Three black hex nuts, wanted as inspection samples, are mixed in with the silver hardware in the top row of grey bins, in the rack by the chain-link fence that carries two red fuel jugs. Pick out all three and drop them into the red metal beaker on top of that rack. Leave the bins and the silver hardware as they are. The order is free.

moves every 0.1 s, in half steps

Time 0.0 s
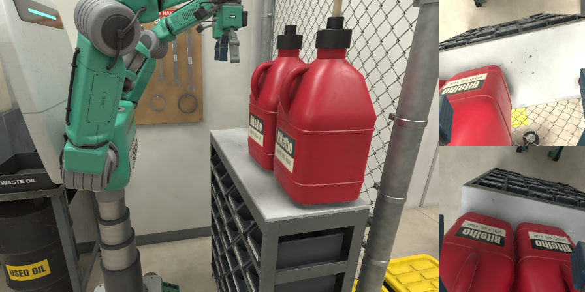C520 R505510441500600500478500597116e442490395 L498512527500600500478500597116e425497548

R497496503 L497498503
B498497496
B494488487
R495498497 B489475476
B483463464
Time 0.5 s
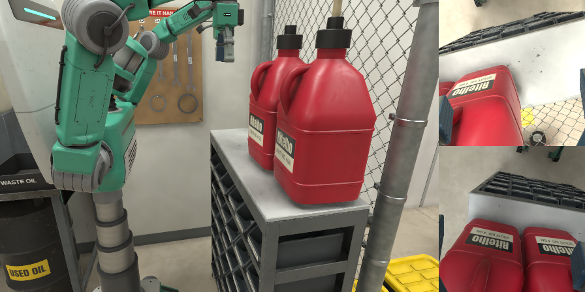C520 R501509431500600499483501599116e437490388 L499512518500600499483501598116e427497541

B478454454
B474448447
B472445443
B471446442
B472449444
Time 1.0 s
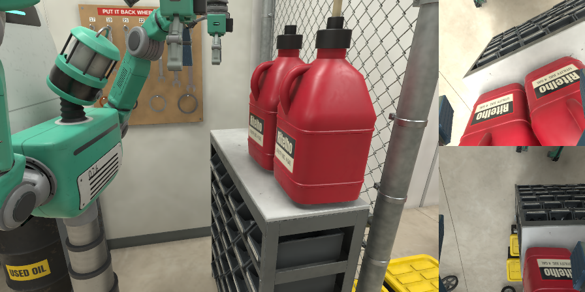C520 R479510372500600501504499600116e410490349 L495512458500600501503499600116e431497501

B475454450
L497498521 B479461458
B485471468
B491481479
hold
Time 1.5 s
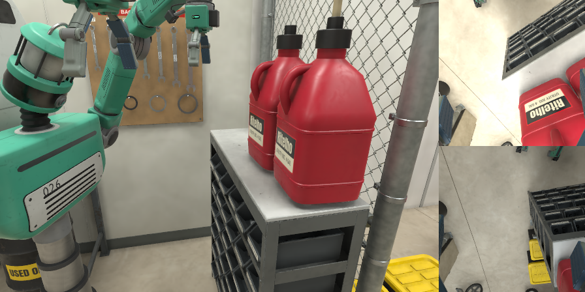C520 R461510346500600501516499599116e387490330 L487511428500600501516499599116e428496478

hold
hold
hold
hold
hold
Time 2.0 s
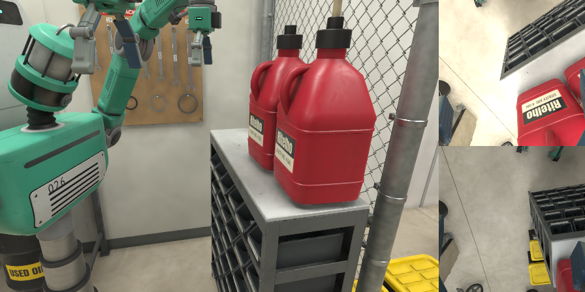C520 R462510349500600500516500599116e386490329 L488512431500600500515500599116e428496477

hold
hold
hold
hold
R498496507 L498498507 B500500500
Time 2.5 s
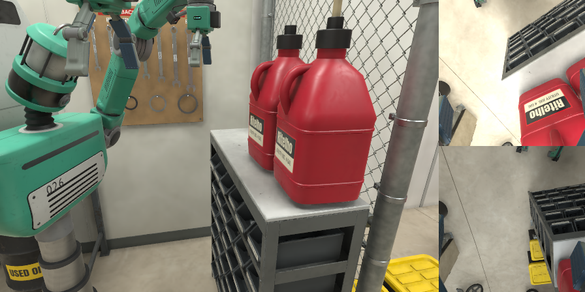C520 R461510347500600500516500599116e386490328 L488512429500600500515500599116e428497476

L497498505e514508504
Le522510511
Le525512511
Le526512510
L499506506499500498460
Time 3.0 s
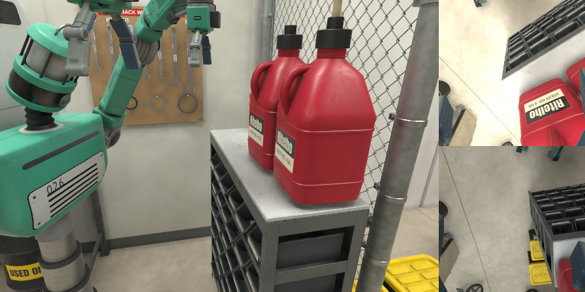C520 R462510347500600500516500599116e386491328 L488512429500600500516500599116e432498479

L505534512499498496460e506496539
L507562518498496491460e498492561
L511584522498496488500e493492570
L513596525497496487500e502498571
L513602525497496487500e505504566
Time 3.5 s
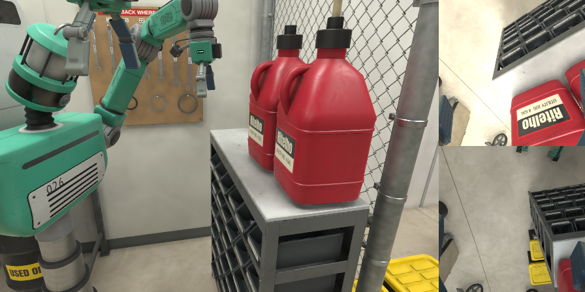C520 R461510347500600500516500599116e386490328 L491533434509600499512500599115e431496495

L515602524496494485500e503506554
L515602524497494484460e503506544
L515602524499496486460e505508535
L515602524499496486466e508508525
L515600524499494486500e510510518
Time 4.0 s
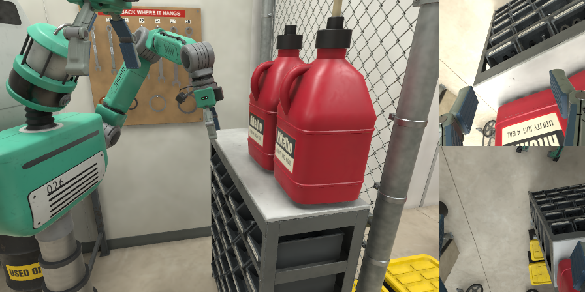C520 R462510347500600500516500599116e386490328 L496563440522597499507500600070e431498507

L515602524499494486500
L516602523499496486500
L516600523499496486500
L516600523499496486500e520508481
L516602523499496486500e524510470
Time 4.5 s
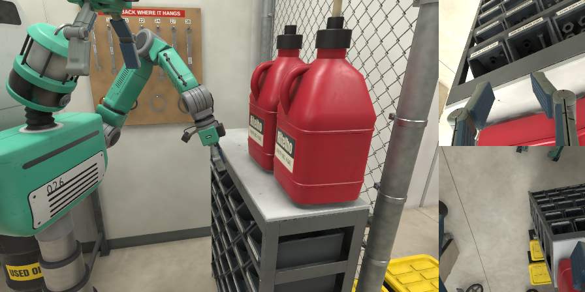C520 R462510347500600500516500599116e386490328 L501591446535594499503500600042e434500506

L516604523500494484500e523508453
L519602523500494484500e521508431
L518598522500496484500e520510408
L517590520500496487500e515514389
L515582519500496487500e509524369
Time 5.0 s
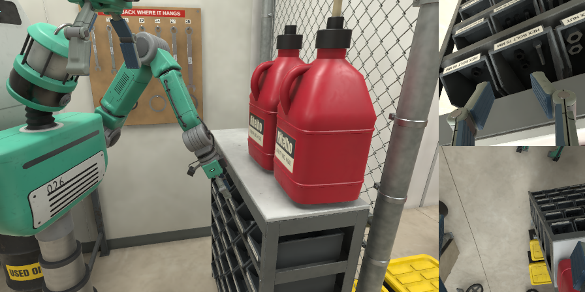C520 R462510347500600500516500599116e386490328 L506619452546589501498500600042e439502485

L514570517501496489500e520534408
L510560515501498492500e547542485
L509538511499498493500e545534520
L505514506e522516511
L500498503500500497500
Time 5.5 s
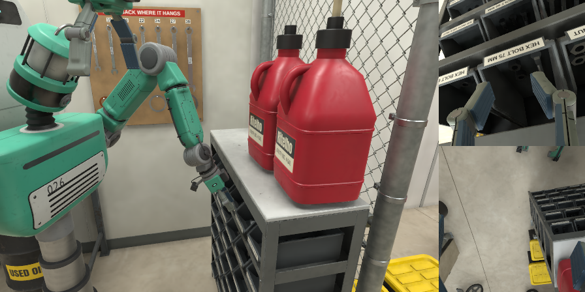C520 R462510347500600500516500599116e386490328 L508630455551586502496500600042e446509478

hold
hold
hold
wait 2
L497496503
hold
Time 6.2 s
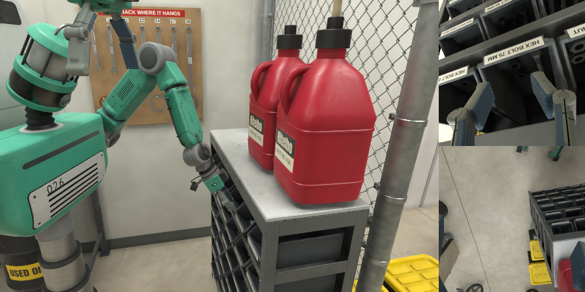C520 R462510347500600500516500599116e386490328 L508630455552586502497500600042e446509478

L497496503
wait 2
L514514504497500487496
L532528505493498472500
L542534507491496466500
L545534507489496465500
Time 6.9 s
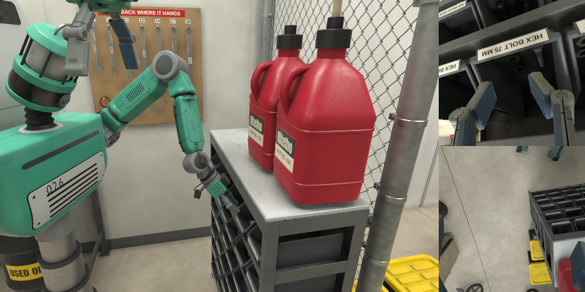C520 R462510347500600500516500599116e386490328 L514635455564577500495504600038e457519490

L544534503489498465500e565596560
L545536502489498465500e562610569
L548538505490500469500e550610557
L549538506492502475500e535590533
L542534504494504484500e523564512
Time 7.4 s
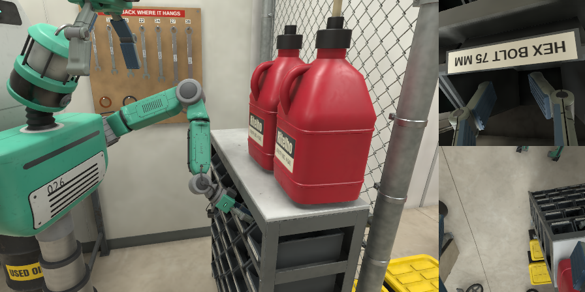C520 R462510347500600500516500599116e386491328 L527646456583556495497513599038e470544504

L534530500498508494500e516550516
L529526497503512503500e508562560
L523522499504514507500e504556561
L515518503505514512500e500524528
L507510499507514512500e498494501
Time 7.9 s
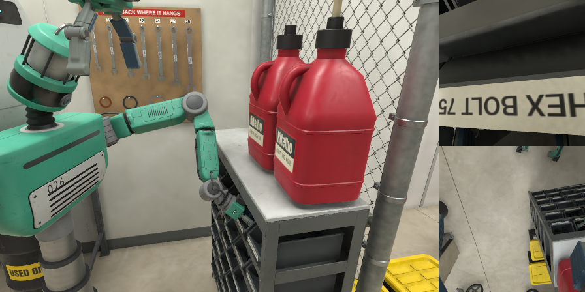C520 R462510347500600500516500599116e386490328 L535653456580559488506512599038e472555513

L502508499507512512500e500490490
L500506497506510511500
L500504497506510511500
L499502498507508512500
L496500498508508509500
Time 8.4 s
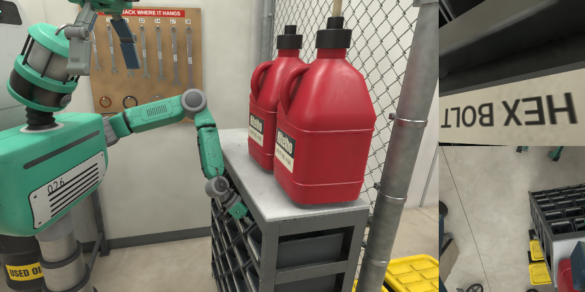C520 R462510347500600500516500599116e386490328 L535656456572568484515507599038e472552510

L496500498506508508500
hold
hold
L498498501501500502500
L498498501501500502474
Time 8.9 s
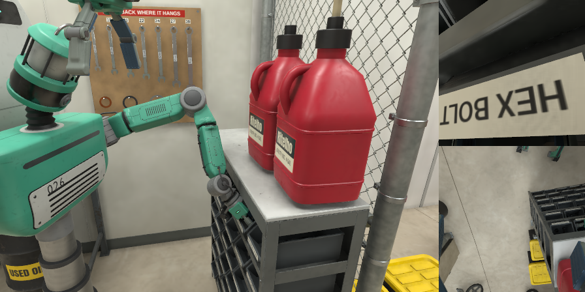C520 R462510347500600500516500599116e386490328 L535657456568571484518505598038e471550508

hold
L497496500
hold
hold
hold
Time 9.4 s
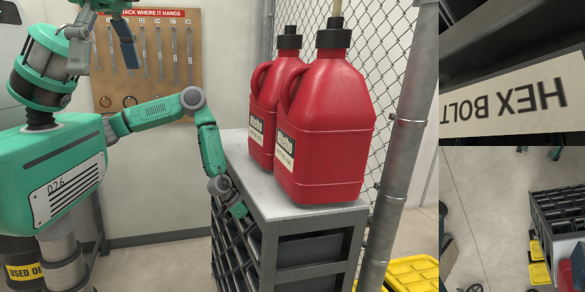C520 R462510347500600500516500599116e386490328 L535657456568571484518504598025e471549508

hold
hold
L498494501496494495500
L500492500495490491500
L498492501494488489500
L497490500494488487500
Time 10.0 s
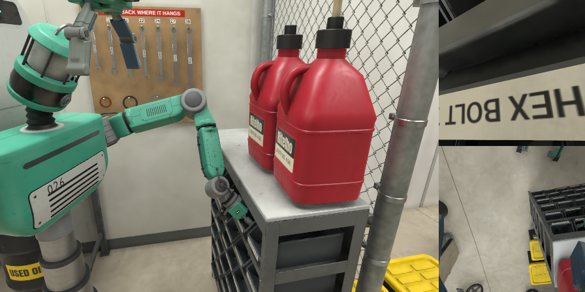C520 R462510347500600500516500599116e386490328 L535656456574566487511507599025e472552510

L497488500494486487500
L496488501495486488500
L493484504494486487500
L487478503496484485500
L480472504499484486500
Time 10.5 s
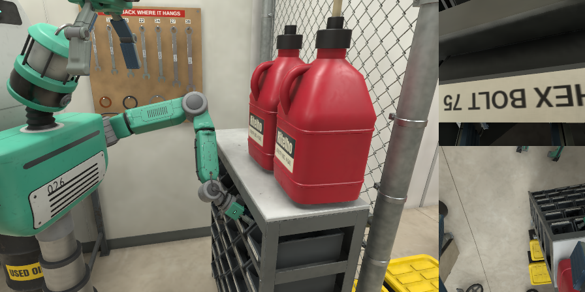C520 R462510347500600500516500599116e386490328 L534652457582556495499511599025e472555511

L470466501499486486500
L462460501501490489500
L452458501505494493500e494468489
L443452500507500499500
L435448499511502504500
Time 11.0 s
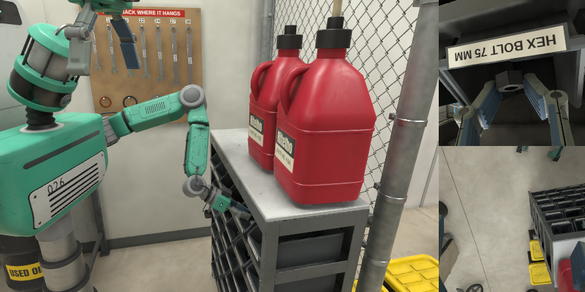C520 R462510347500600500516500599116e386490328 L521641457586551501494507600025e471548509

L429446499512506508500
L427444503512506511500
L438436528509500514500
L448428553505492519500
L458424568504488520500
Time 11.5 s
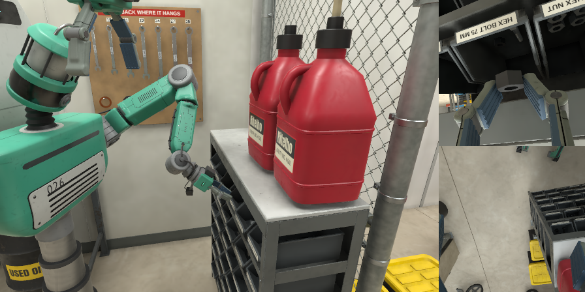C520 R462510347500600500516500599116e386490328 L505624464578562506493499600025e461530517

L463424575502488522500
L470426577501488520500
L475426580501488517500
L482428582501490514500
L492430584502492512500
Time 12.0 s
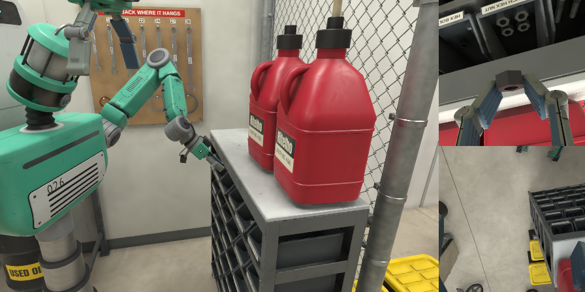C520 R462510347500600500516500599116e386490328 L498605485567573513484497599025e436516539

L500434588501494507500
L505436591499494506500
L511438592e430548588
L518442591501496502500e450588600
L525448593502496499500e469618595
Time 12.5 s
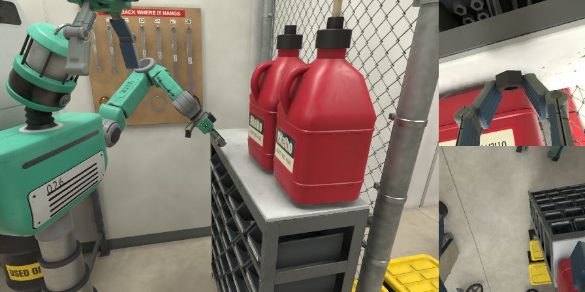C520 R461510347500600500516500599116e386490328 L501590510564576515481496598025e414525563

L529450595500496497500e479630582
L532452595e485622561
L532454595502498496500e493606539
L536456594503498495500e496586527
L539458595502498493500e498568517
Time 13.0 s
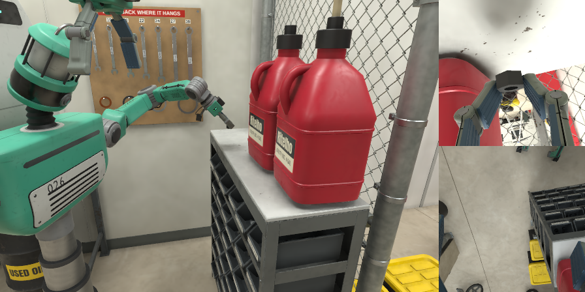C520 R462510348500600500516500599116e386490328 L510578536566574516479497598025e410556578

L540462596501498494500e500552510
L539464595501498494500e504536505
L542468595501498492500e503526503
L545472595501498492500e501514502
L545476595501500492500
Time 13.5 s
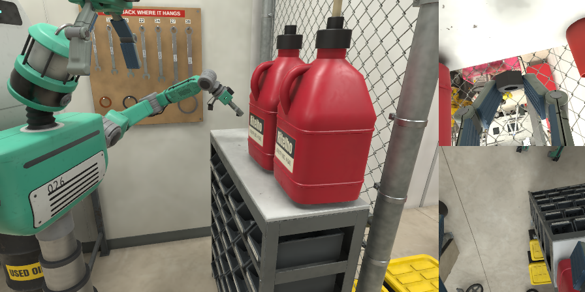C520 R462510347500600500516500599116e386490327 L522571562569571516478498598025e410565579

L546476594502500490500
L547480596502498490500
L547486596501498492500
L549492594501500492500
L549498594502500490500
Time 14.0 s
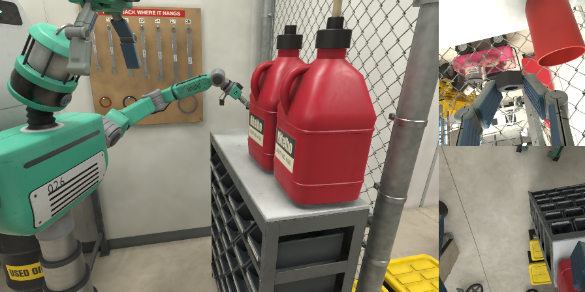C520 R462510347500600500516500599116e386491327 L535569588573566516478500598025e414561578

L549504592502500490500
L545508587501498492500
L537506573502498493500
L526502554502498493500
L513498528
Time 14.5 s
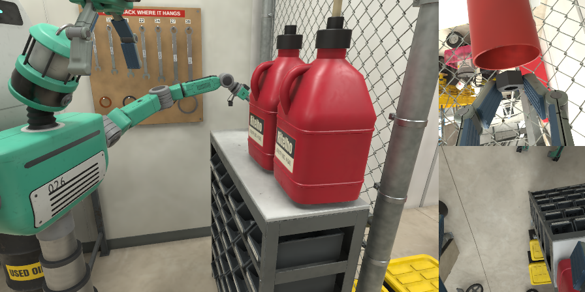C520 R462510348500600500516500599116e386491327 L546572608577562517478501598025e424555572

hold
L496492498502500499500
R495498497
hold
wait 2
L496494495
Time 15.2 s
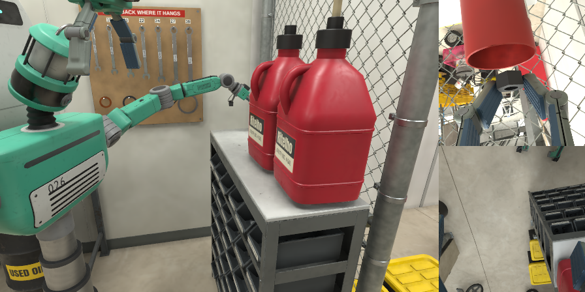C520 R462510347500600500516500599116e386490327 L546572609577561517478500598025e425555572

L495494494
hold
L493494495
hold
hold
L496496498500500500517
